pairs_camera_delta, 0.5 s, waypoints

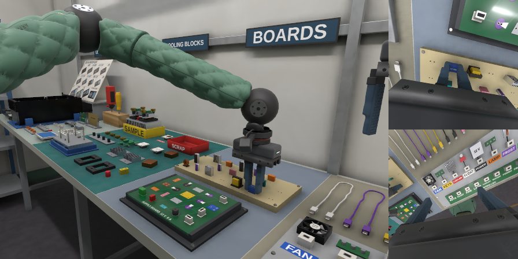R 295 8 318, -2 97 23, 49 21 -85, 110. L 153 148 633, -2 97 23, -72 -17 68, 19. Camera 308, 1 -97 -23

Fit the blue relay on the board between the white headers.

L: position x=-2 y=-26 z=-8 rotation rx=+0.0 ry=-4.4 rz=-1.1 grip=-19
